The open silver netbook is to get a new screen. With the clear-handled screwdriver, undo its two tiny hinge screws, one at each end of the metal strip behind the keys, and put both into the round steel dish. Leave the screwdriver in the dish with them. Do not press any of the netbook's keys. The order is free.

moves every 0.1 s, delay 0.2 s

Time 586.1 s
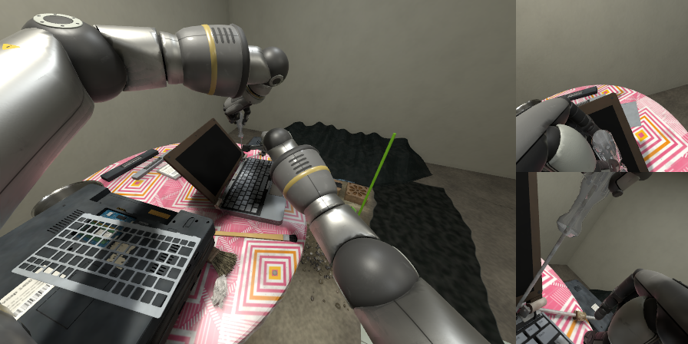C538 R503579388487590541503459591007t513525605i513553606m506537562r492534555l482533550e538560276 L484549382503593538599503486007t512475604i513449606m505462552r491464547l482465543e441504318

hold
L501501500
hold
Lt503483494
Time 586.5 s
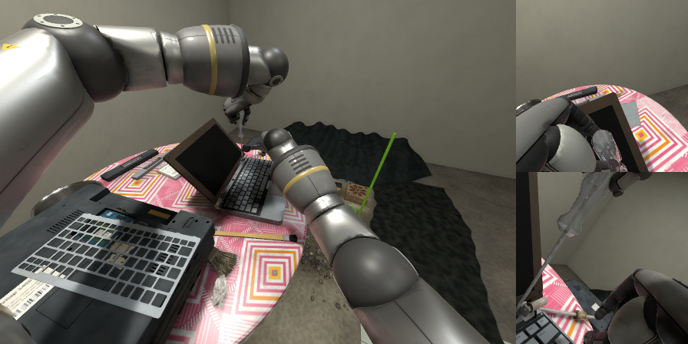C538 R503579388487590541503459591007t513525605i513553606m506537562r492534555l482533550e538560276 L484549382503593538599503486007t512475604i513449606m505462552r491464547l482465543e442504318

hold
hold
L501500500
L501500501e501506502
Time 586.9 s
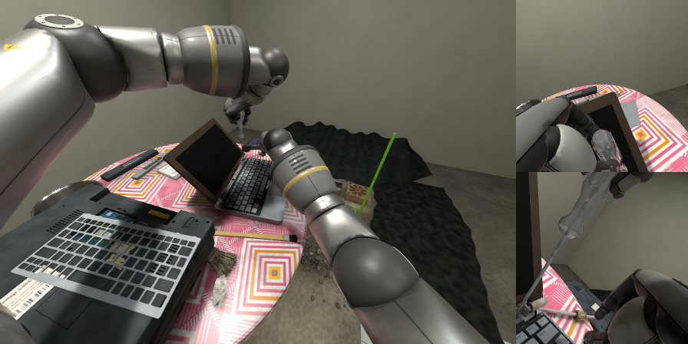C538 R503579388487590541503459591007t513525605i513553606m506537562r492534555l482533550e538560276 L484550382503593538599503486007t513475604i513449606m505462552r491464547l482465543e442504318

L501500502e500508502
L500501502e501506502
hold
L500500501
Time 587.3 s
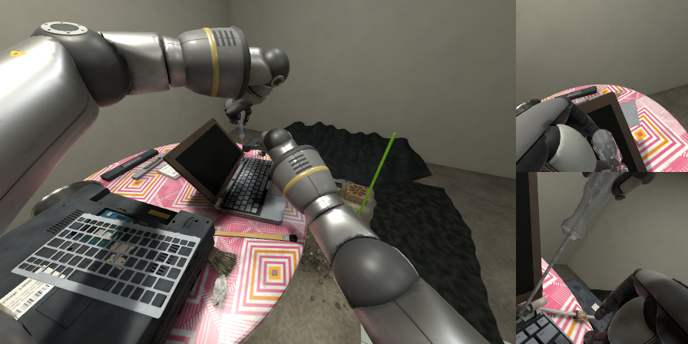C538 R503579388487590541503459591007t513525605i513553606m506537562r492534555l482533550e538560276 L484550383503593537599503486007t513475604i513449606m505462552r491464547l482465543e442507319

hold
hold
L502500500e501504501
L503499500e501509502
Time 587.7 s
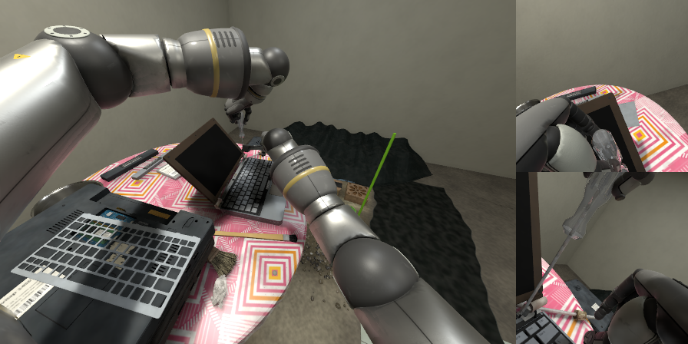C538 R503579388487590541503459591007t513525605i513553606m506537562r492534555l482533550e538560276 L484549383503593538599503486007t513475604i513449606m505462552r491464547l482465543e442507319

L502498501e501509502
L500496500
L500493500
L500492500
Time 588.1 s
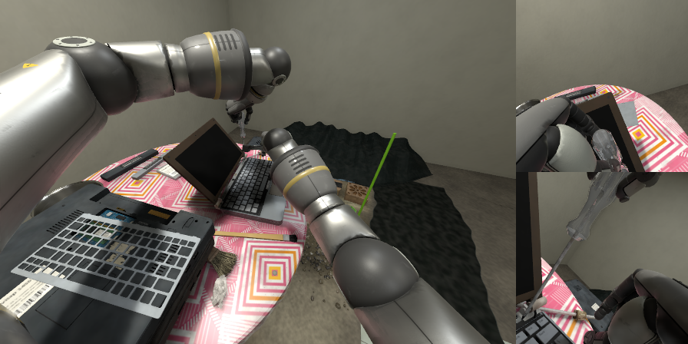C538 R503579388487590541503459591007t513525605i513553606m506537562r492534555l482533550e538560276 L485549384503593537599503486007t513475604i513449606m505462552r491464547l482465543e442510320

L500495500
hold
hold
L500494501500507500500t502479493i503521491
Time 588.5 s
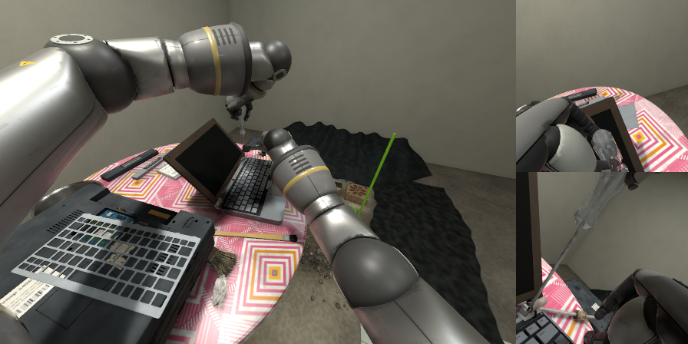C538 R503579388487590541503459591007t513525605i513553606m506537562r492534555l482533550e538560276 L485547384503593538599503486007t513475604i513449606m505462552r491464547l482465543e442509319

L500489502499515500500t503476491i504524489
L499487503499517500500i504525488
L500488505499517500500e485497497
L501490512499517500500t504476490e490501499
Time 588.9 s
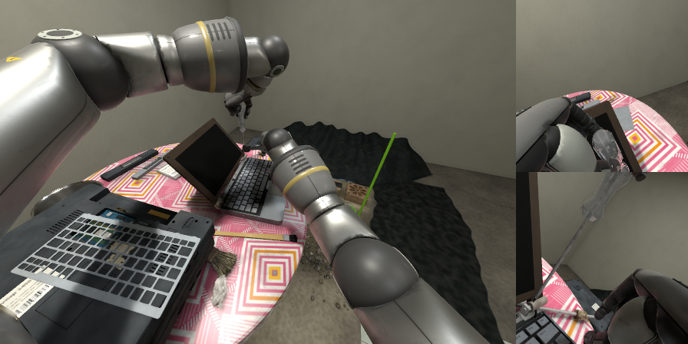C538 R503579388487590541503459591007t513525605i513553606m506537562r492534555l482533550e538560276 L485543384508593536596503472007t513475604i515449606m505462552r491464547l482465543e438506318

L502491520500517500500
L502493529500517500500
L499494534500516500500
L485498529500510500500
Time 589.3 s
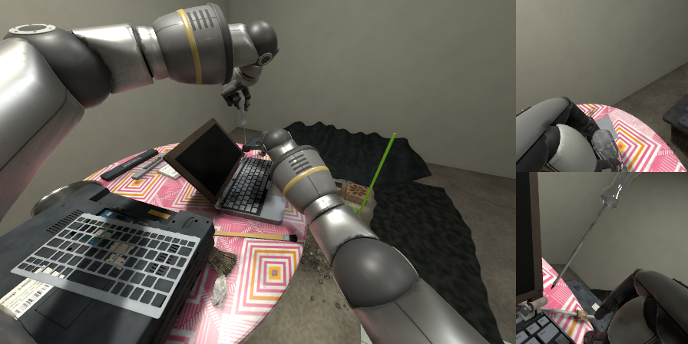C538 R503579388487590541503459591007t513525605i513553606m506537562r492534555l482533550e538560276 L486539391517593532585503448007t514475604i513449605m505462552r491464547l482465543e435506318

L471500521500503499500
L466501513499497494500
L470502508498494488500t501476490
L472504506497492486500
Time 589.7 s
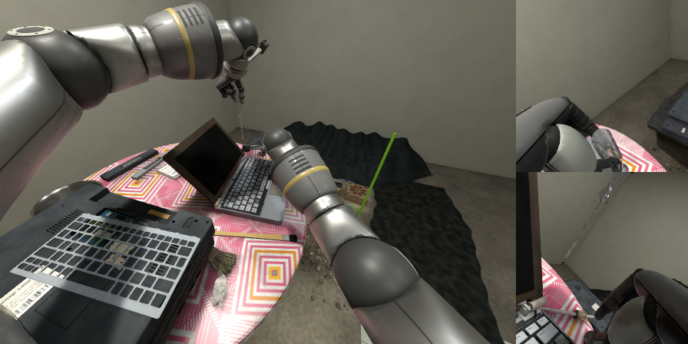C538 R503579388487590541503459591007t513525605i513553606m506537562r492534555l482533550e538560276 L478538402522593529579501438007t515475604i513449605m505462552r491464547l482465543e431507317

L472505505496492485500
L473505503496492485500
L473507502496492485500
L475508502497492486500
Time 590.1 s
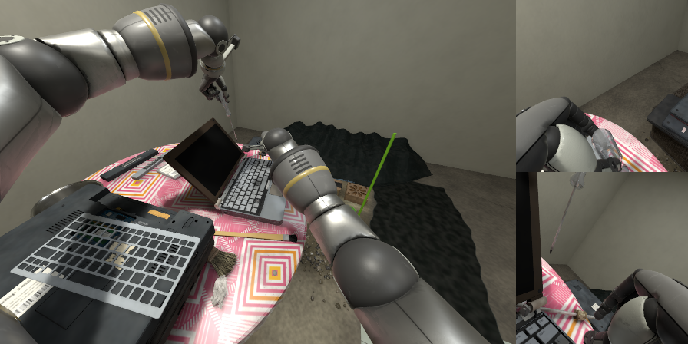C538 R503579388487590541503459591007t513525605i513553606m506537562r492534555l482533550e538560276 L466540404538588528583480448007t514475604i513449605m505462552r491464547l482465543e422510315

L475510502496492486500
L475511500496492485500
L476512498497492485500
L478513497496492485500t500476491e482514493
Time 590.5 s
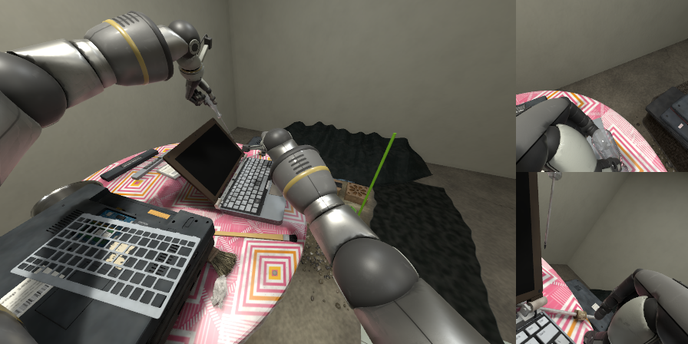C538 R503579388487590541503459591007t513525605i513553606m506537562r492534555l482533550e538560276 L455543405554579529582459460007t514475604i513449605m505462552r491464547l482465543e414514312

L479514496496493485500
L478517495496494485500
L478518493497495485500
L480521490498498484500
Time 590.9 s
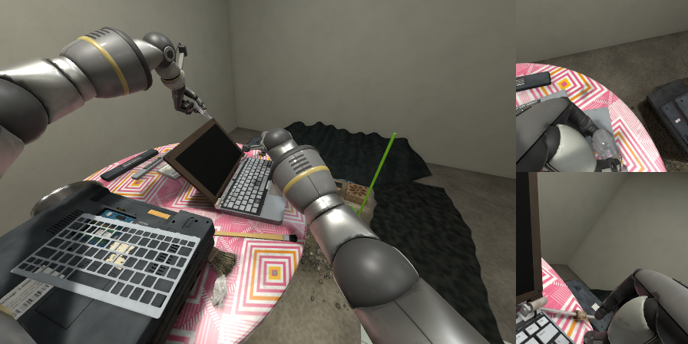C538 R503579388487590541503459591007t513525605i513553606m506537562r492534555l482533550e538560276 L446549403567567532574439472007t513475604i513449605m505462552r491464547l482465543e406520308

L481524488499501483500
L484526486499502483500
L490527484498502484500
L498528484496502484500
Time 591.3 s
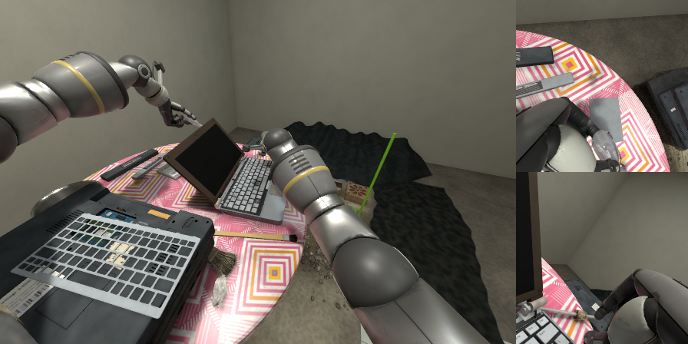C538 R503579388487590541503459591007t513525605i513553606m506537562r492534555l482533550e538560276 L437558399581549532557422476007t512475604i513449605m505462552r491464547l482465543e395526301

L505528485493502485500
L509525488493502488500
L509520490494502491500t504475490
L505511494497501495500
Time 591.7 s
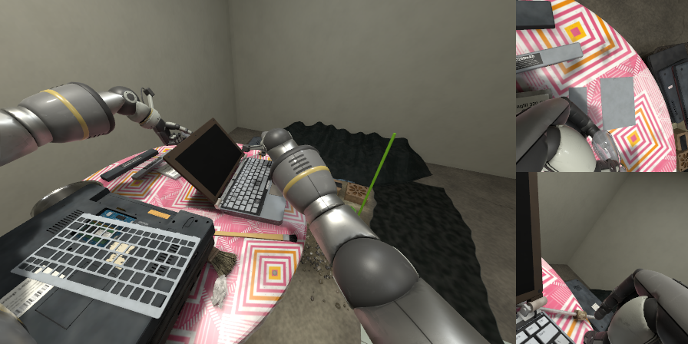C538 R503579388487590541503459591007t513525605i513553606m506537562r492534555l482533550e538560276 L438570392591531527537409481007t512475604i513449605m505462552r491464547l482465543e391531297

L502503498
hold
L500500500
L500501500
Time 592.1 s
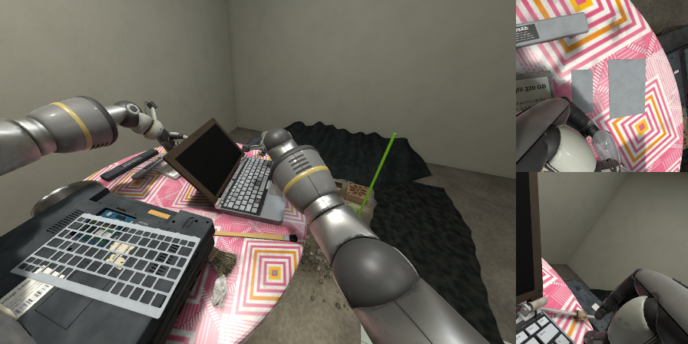C538 R503579388487590541503459591007t513525605i513553606m506537562r492534555l482533550e538560276 L440574390593526525530406484007t513475604i513449605m505462552r491464547l482465543e391532297

L505504499
L510506498500500499500
L511506498
L509505498
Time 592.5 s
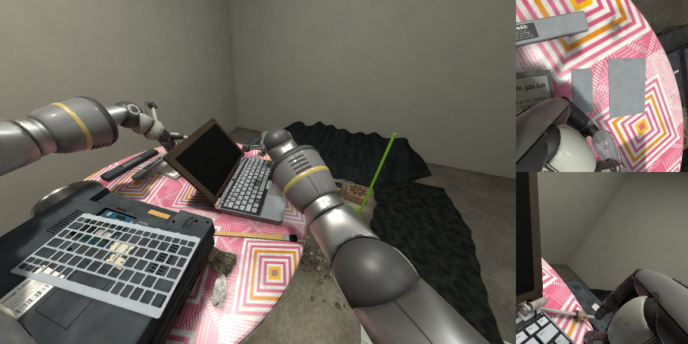C538 R503579388487590541503459591007t513525605i513553606m506537562r492534555l482533550e538560276 L442575390593526525530406484007t513475604i513449605m505462552r491464547l482465543e391532297

L507504499
L505502499
L503501499
hold
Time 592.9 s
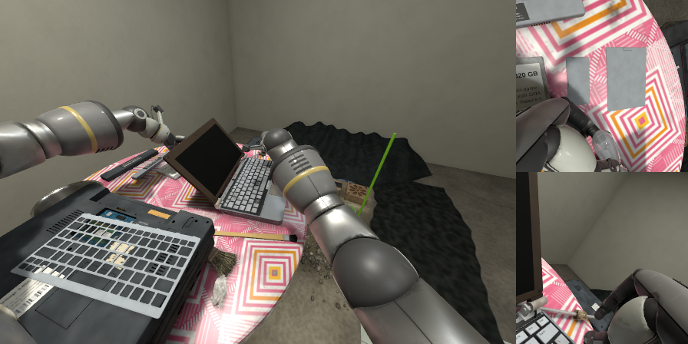C538 R503579388487590541503459591007t513525605i513553606m506537562r492534555l482533550e538560276 L445577389593525525530406484007t513475604i513449605m505462552r491464547l482465543e392532297

hold
L502500500
L504501499
L503502499
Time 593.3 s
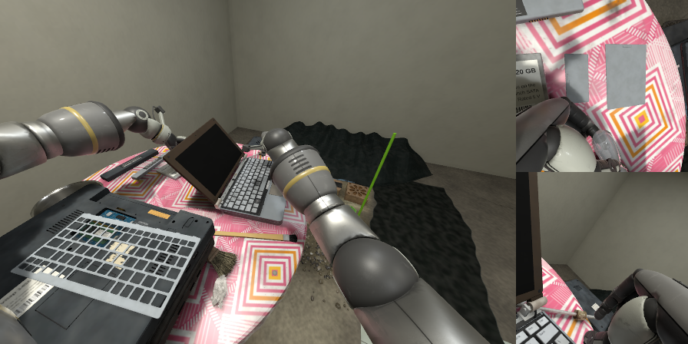C538 R503579388487590541503459591007t513525605i513553606m506537562r492534555l482533550e538560276 L446577389593525525530406484007t513475604i513449605m505462552r491464547l482465543e392532297

L500503499
hold
hold
hold
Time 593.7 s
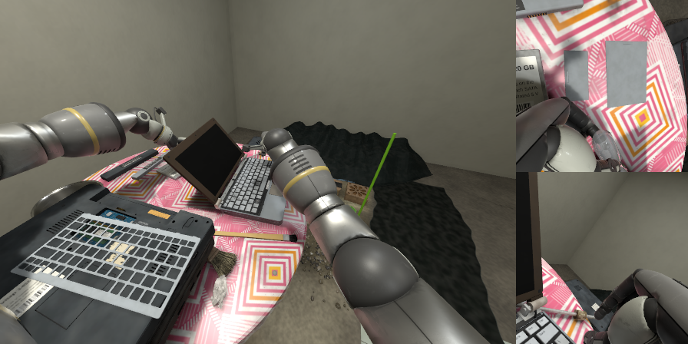C538 R503579388487590541503459591007t513525605i513553606m506537562r492534555l482533550e538560276 L447578388594525525530406484007t513475604i513449605m505462552r491464547l482465543e392533297

L501500500
L502500500
L503500499
L503500499
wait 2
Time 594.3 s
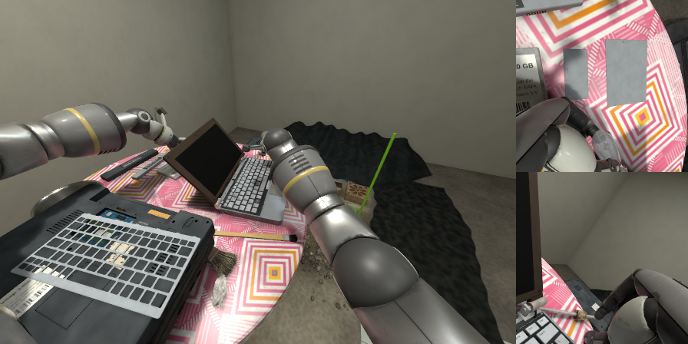C538 R503579388487590541503459591007t513525605i513553606m506537562r492534555l482533550e538560276 L448578388593525525530406484007t513475604i513449605m505462552r491464547l482465543e392533297

hold
hold
L501500501
L501500502
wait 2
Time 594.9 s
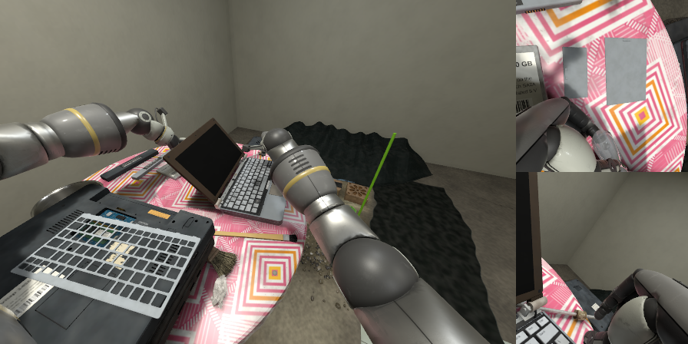C538 R503579388487590541503459591007t513525605i513553606m506537562r492534555l482533550e538560276 L448578388594525525530406484007t513475604i513449605m505462552r491464547l482465543e392533298

hold
hold
hold
hold
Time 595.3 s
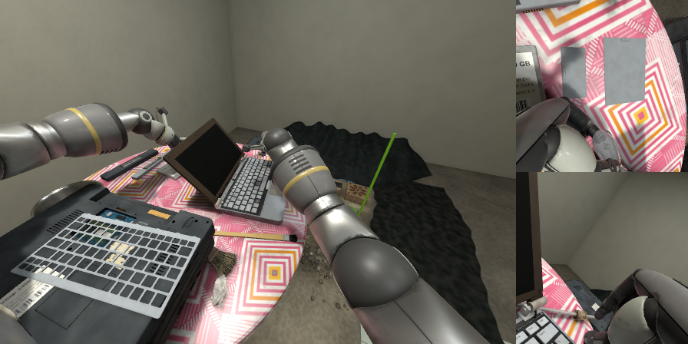C538 R503579388487590541503459591007t513525605i513553606m506537562r492534555l482533550e538560276 L448578389594525525530406484007t513475604i513449605m505462552r491464547l482465543e392533298

L500500501
L500499501
hold
L500499500
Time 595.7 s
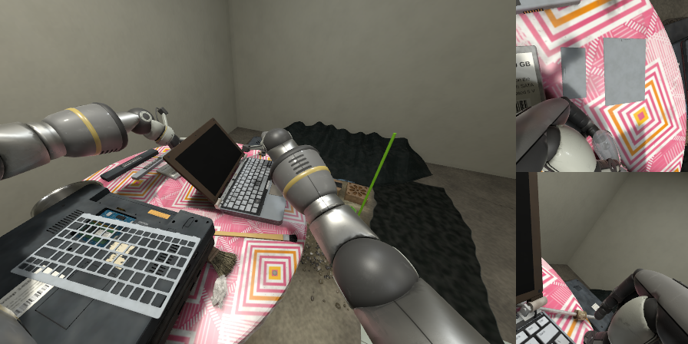C538 R503579388487590541503459591007t513525605i513553606m506537562r492534555l482533550e538560276 L448578389593525525530406484007t513475604i513449605m505462552r491464547l482465543e393533298

L500499500
L500499500
L500499500
L500499500
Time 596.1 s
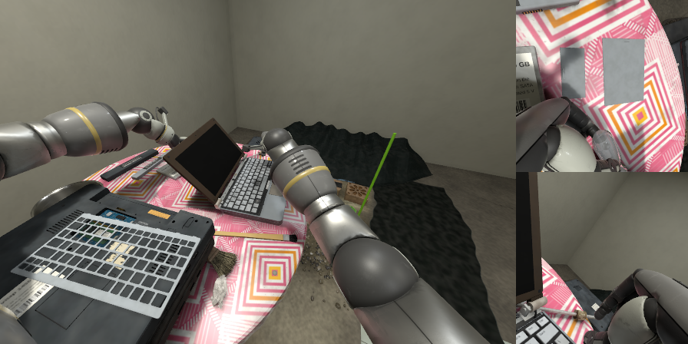C538 R503579388487590541503459591007t513525605i513553606m506537562r492534555l482533550e538560276 L448578389593525525530406484007t513475604i513449605m505462552r491464547l482465543e393533298

L500499500
L500499500
hold
hold
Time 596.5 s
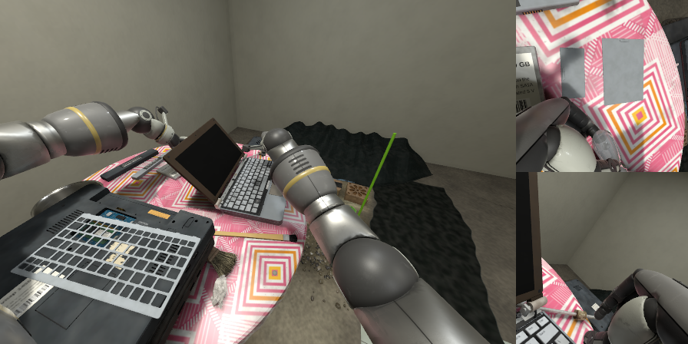C538 R503579388487590541503459591007t513525605i513553606m506537562r492534555l482533550e538560276 L448577389593525525530406484007t513475604i513449605m505462552r491464547l482465543e393532298

L500500496500497499500
L500501491499492498500
L501503485499488498500
L503504482500486497500
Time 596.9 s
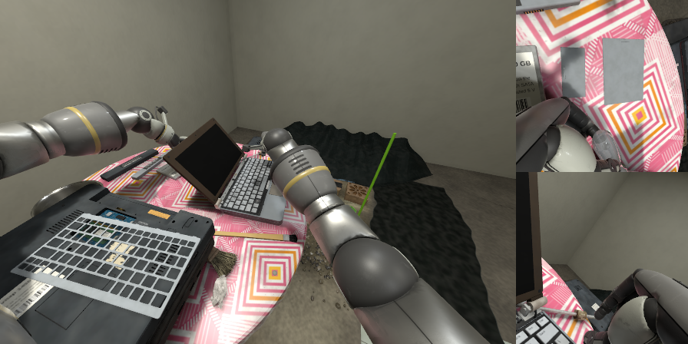C538 R503579388487590541503459591007t513525605i513553606m506537562r492534555l482533550e538560276 L448577388593524528529406485007t513475604i513449605m505462552r491464547l482465543e390532296

L504503487500491498500
L504502495500497499500
L504503500
L503503500
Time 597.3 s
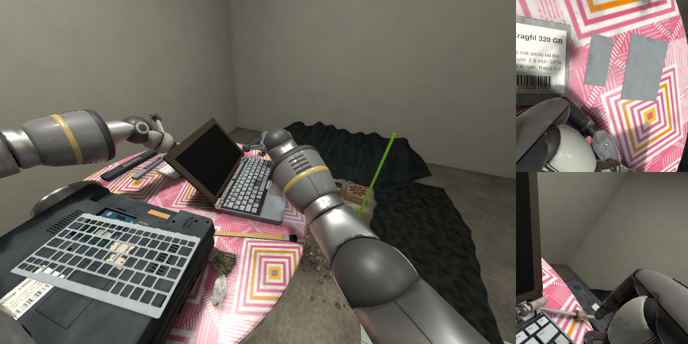C538 R503579388487590541503459591007t513525605i513553606m506537562r492534555l482533550e538560276 L449578382588522542528405490007t513475604i513449605m505462552r491464547l482465543e386531291

L502502500
hold
hold
hold
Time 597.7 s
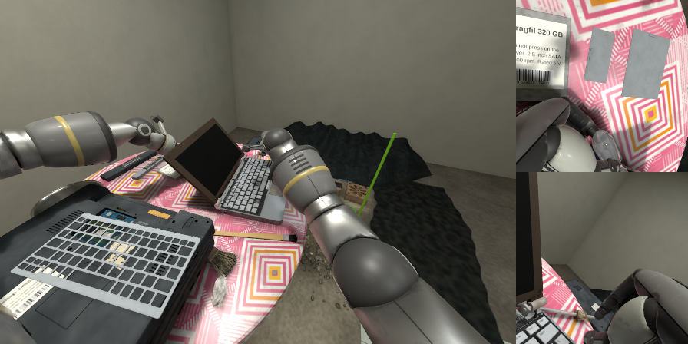C538 R503579388487590541503459591007t513525605i513553606m506537562r492534555l482533550e538560276 L450579382588522542528405490007t513475604i513449605m505462552r491464547l482465543e386531291

L500499499
L500499498
L500500497
L499500497
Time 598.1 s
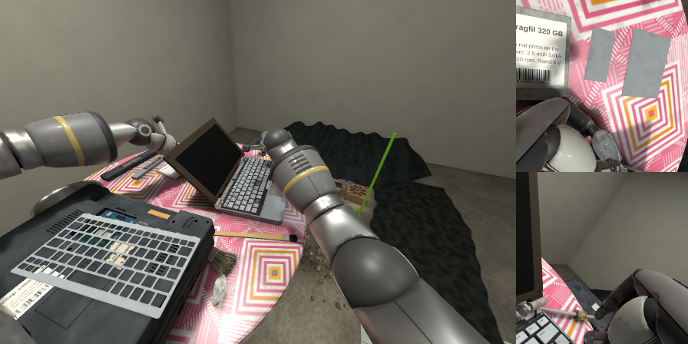C538 R503579388487590541503459591007t513525605i513553606m506537562r492534555l482533550e538560276 L450579382588522542528405490007t513475604i513449605m505462552r491464547l482465543e386531291

L499500497
L500500497
L500500498
L500500498
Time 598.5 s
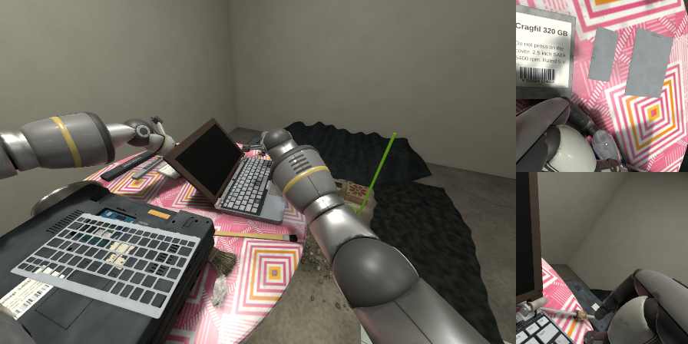C538 R503579388487590541503459591007t513525605i513553606m506537562r492534555l482533550e538560276 L450579381588522542528405490007t513475604i513449605m505462552r491464547l482465543e385531290

hold
hold
hold
L499500509500507500500
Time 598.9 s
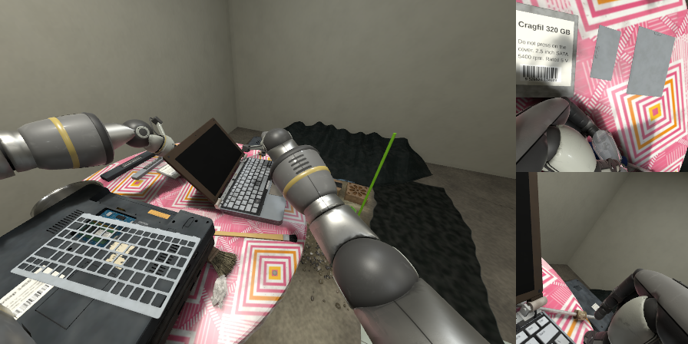C538 R503579388487590541503459591007t513525605i513553606m506537562r492534555l482533550e538560276 L450579380588521542528405490007t513475604i513449605m505462552r491464547l482465543e385531289

L498500518500515500500
L500501521500518500500
L501500519500517500500t505475490i505524489
L503499517501516500500
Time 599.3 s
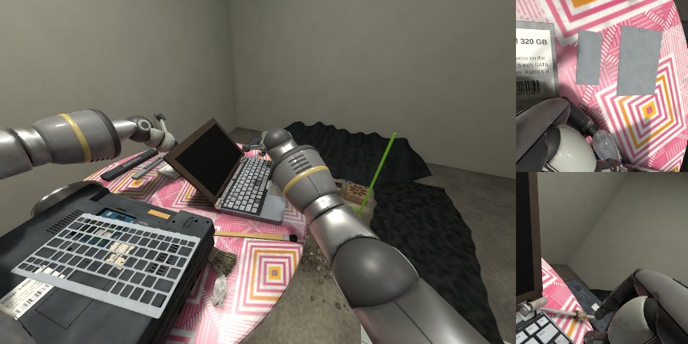C538 R503579388487590541503459591007t513525605i513553606m506537562r492534555l482533550e538560276 L450580386594522526526405485007t513475604i513449605m505462552r491464547l482465543e391532296

L503500514501515500500
L504500510500513500500
L503499506500510500500
L501499501500505500500t501475490
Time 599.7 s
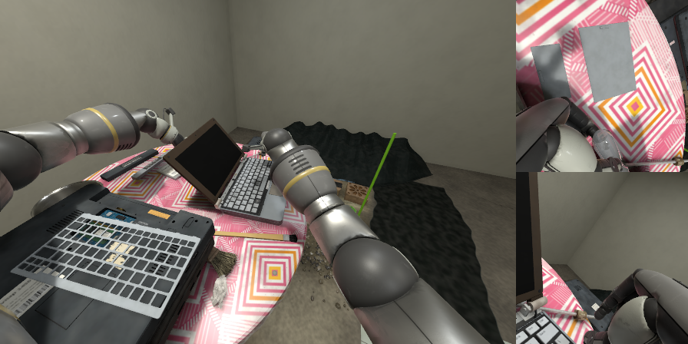C538 R503579388487590541503459591007t513525605i513553606m506537562r492534555l482533550e538560276 L451579391598521504522405479007t515475604i513449605m505462552r491464547l482465543e403535306

L499500497500502500500
L498500495
L499500494
L499500494500501500500
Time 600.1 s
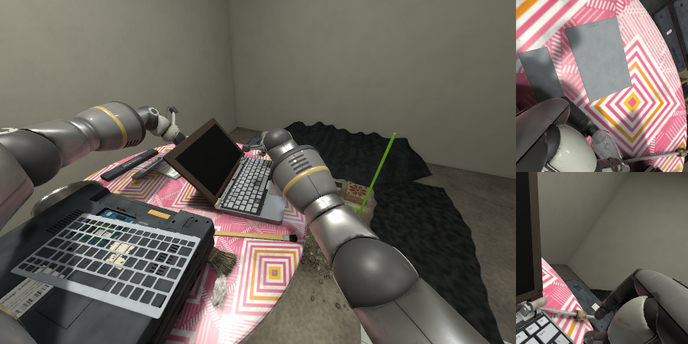C538 R503579388487590541503459591007t513525605i513553606m506537562r492534555l482533550e538560276 L451579390598521499520405478007t514475604i513449605m505462552r491464547l482465543e404535307

L498500495
L499500496
L499500496
hold
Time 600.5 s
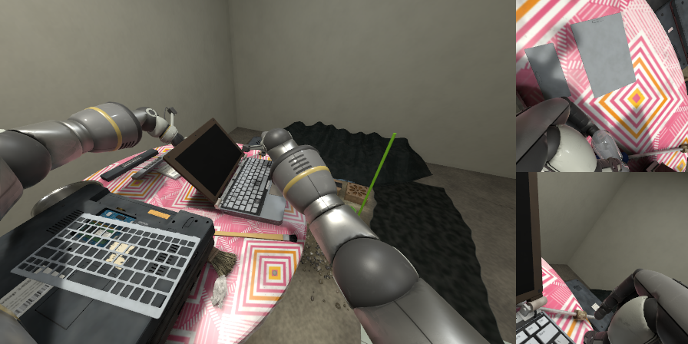C538 R503579388487590541503459591007t513525605i513553606m506537562r492534555l482533550e538560276 L451579388598521498520405478007t514475604i513449605m505462552r491464547l482465543e402535305

hold
hold
R502497495499499498500 L499500498
R503495490499497497500e514506497 L498500496
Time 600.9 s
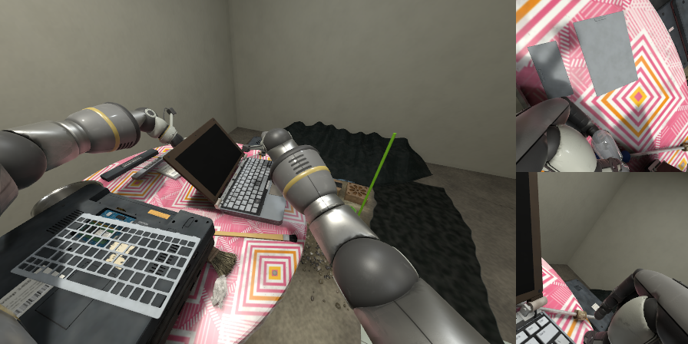C538 R503579388487590541503459591007t513525605i513553606m506537562r492534555l482533550e538560276 L451579388598521498520405478007t514475604i513449605m505462552r491464547l482465543e401535305

R503494488500496496500e518506497 L498500494
R502495488500496496500e518504497 L499500494
R502495487499496496500e519502497 L498500493
R503495486499496496500e521500498 L497499492
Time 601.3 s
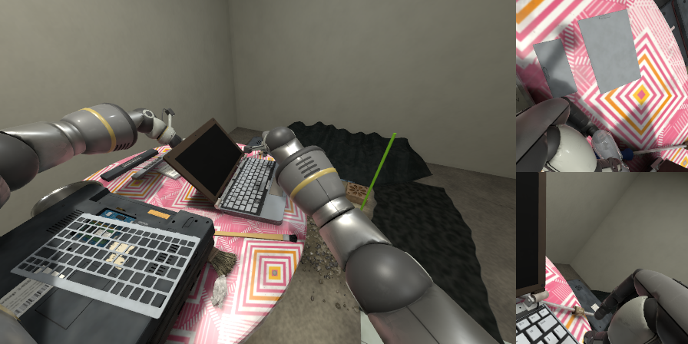C538 R505577383490591540496460591007t513525605i513553606m506537562r492534555l482533550e544562275 L450579385598521498520405478007t514475604i513449605m505462552r491464547l482465543e399534303

R502495486499496496500e522498498 L498499492t501476490
R501496486499496497500e521496498 L498500493
R501497488499496498500e518496498 L498500493
R501498490499495499500e515496498 L498500492
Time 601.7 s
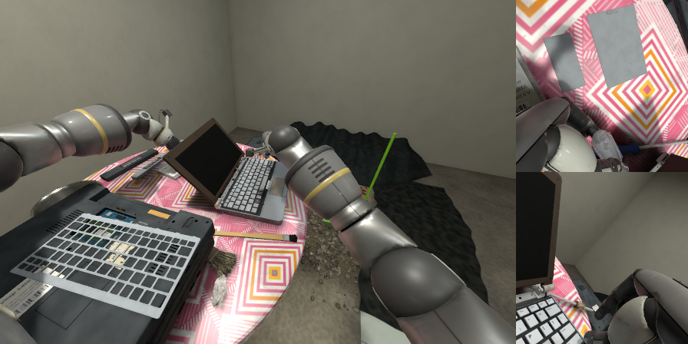C538 R506575377494592538488461591007t513525605i513553606m506537562r492534555l482533550e554562274 L449579382598521498520405478007t514475604i513449605m505462552r491464547l482465543e395534300

R501499491499495499500e514496498 L498500492
R500499492499495499500e513495499 L498500493
R500499493499495500500 L498500493
R500499493499494500500 L498500492
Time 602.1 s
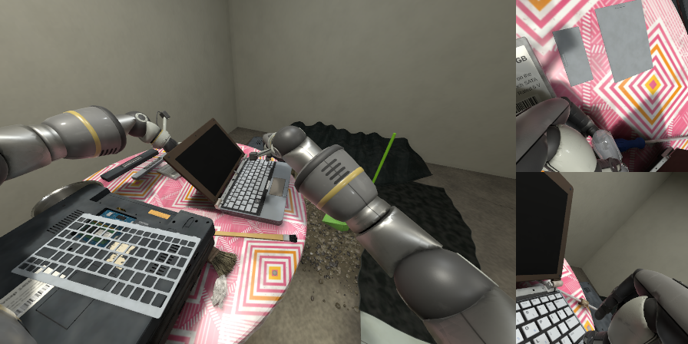C538 R506574373493593537481463591007t513525605i513553606m506537562r492534555l482533550e560560274 L448579379598521498520405478007t514475604i513449605m505462552r491464547l482465543e392533298

R501499492498494500500 L498499492500501500500
R501499491498495500500 L498499493
R500499491499495500500 L498500493
R500500491499494499500 L498500492
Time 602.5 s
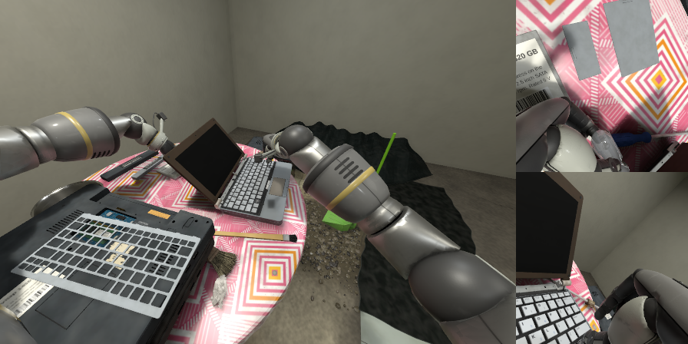C538 R506574369490593534473465589007t513525605i513553606m506537562r492534555l482533550e564560273 L447579375598521497520405478007t514475604i513449605m505462552r491464547l482465543e390533295

R500500491499494499500 L498499493
R500499491499495500500 L499499493
R499500491499495500500 L498500494
R500500491499495500500 L498500494t500476490i505525488
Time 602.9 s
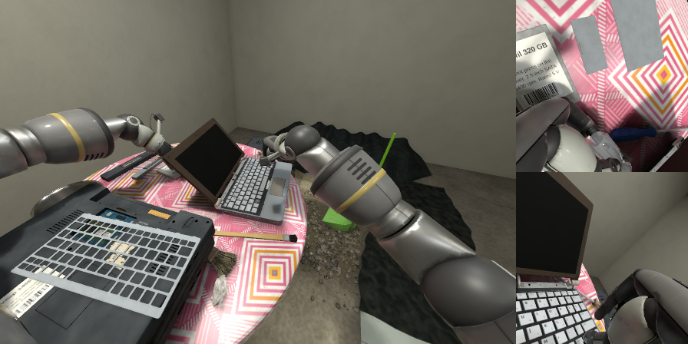C538 R506574365488594532465466587007t513525605i513553606m506537562r492534555l482533550e567560271 L447579372598522497520405478007t514475604i513449605m505462552r491464547l482465543e387532292

R500500491498494500500 L499500495
R500499491498494499500 L499500496
R500499491499495499500 L499500496
R500500491499495500500 L499500496
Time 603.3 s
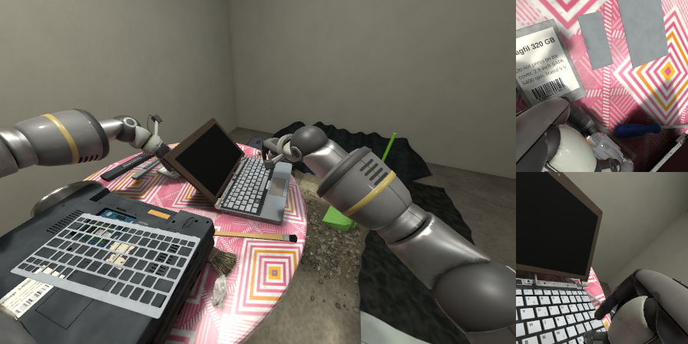C538 R506573361486595529457468585007t513525605i513553606m506537562r492534555l482533550e570560270 L446579370598522497520405478007t513475604i513449605m505462552r491464547l482465543e386531290

R500500491499495500500 L499500497
R499499490499494500500 L499500497
R500499490499494500500
R500499492499495499500 Lt500479492i504522490
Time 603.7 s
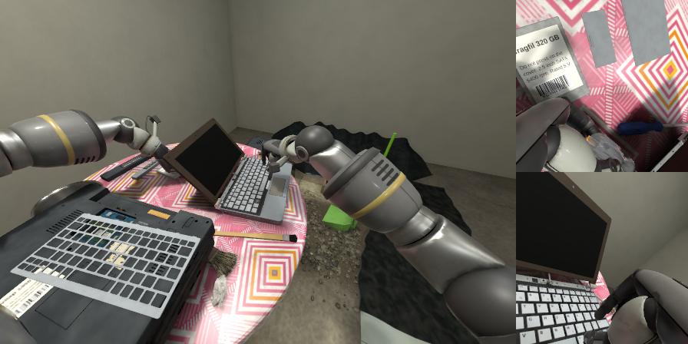C538 R506573356484595526450469581007t513525605i513553606m506537562r492534555l482533550e573561269 L446579369598521498520405478007t513475604i513449605m505462552r491464547l482465543e385531289

R500500495 L499500499t499483494i503518493
R500500498499499500500
Lt499481494i503519492
Lt499482494i503518493
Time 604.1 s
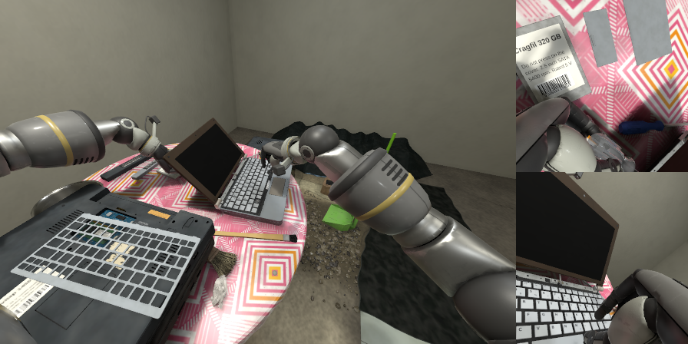C538 R506573354483596524446471579007t513525605i513553606m506537562r492534555l482533550e574560268 L445579368598521498520405478007t513476604i513449605m505462552r491464547l482465543e384531289

hold
L501499501
L501499503
L501500504
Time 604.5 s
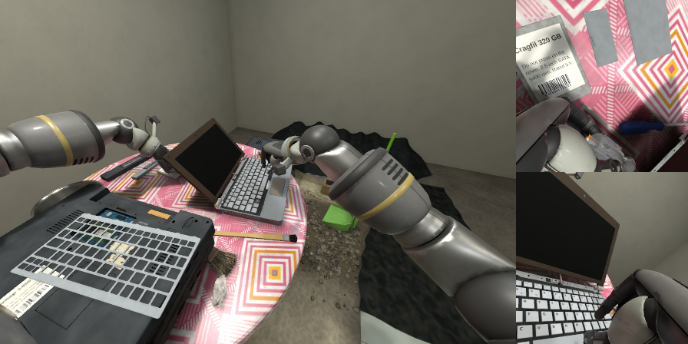C538 R506573354483596524446471579007t513525605i513553606m506537562r492534555l482533550e574560268 L446579369598521498520405478007t513476604i515449606m505462552r491464547l482465543e385531289

L502500504
L501500504
L500500503t502482494
L498499502
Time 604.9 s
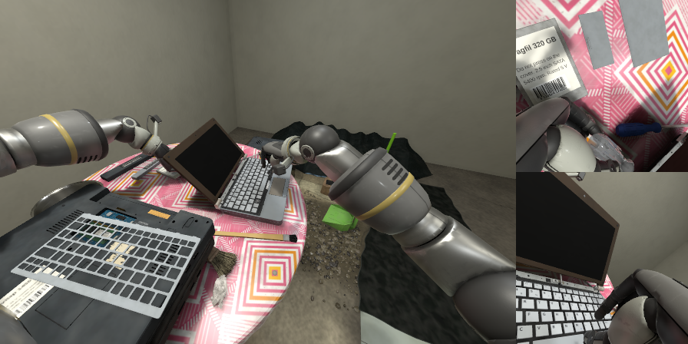C538 R506573354483596524446471579007t513525605i513553606m506537562r492534555l482533550e574560268 L446579370598521497520405478007t511476604i515449606m505461552r491464547l482465543e386531291

L496499501
L496499501t503481493i501519492
L496500501
Lt503480493
